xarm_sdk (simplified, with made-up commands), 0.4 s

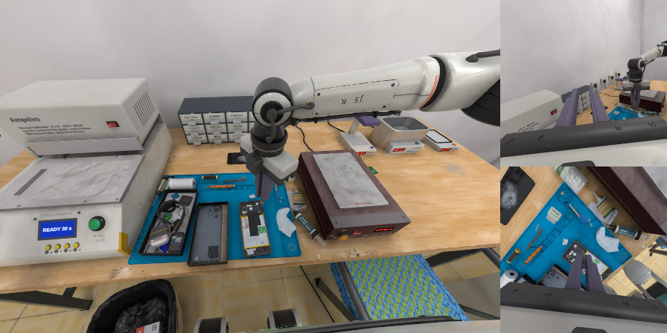R 409 -63 101, 0 1 -100, -83 -56 -1, 9. L 377 345 355, 73 -68 1, -68 -73 0, 24. Base. Head -5 46. Camera 150 -7 480, 69 -6 -72, -9 -100 0
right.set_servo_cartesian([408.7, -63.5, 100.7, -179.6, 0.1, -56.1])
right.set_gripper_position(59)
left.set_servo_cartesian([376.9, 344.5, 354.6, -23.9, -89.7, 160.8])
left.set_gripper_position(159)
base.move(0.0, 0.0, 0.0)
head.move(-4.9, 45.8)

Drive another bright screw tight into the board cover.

right.set_servo_cartesian([439.2, -79.1, 112.9, -180.0, -0.1, -13.2])
right.set_gripper_position(0)
left.set_servo_cartesian([376.9, 344.6, 354.4, -24.0, -89.7, 160.9])
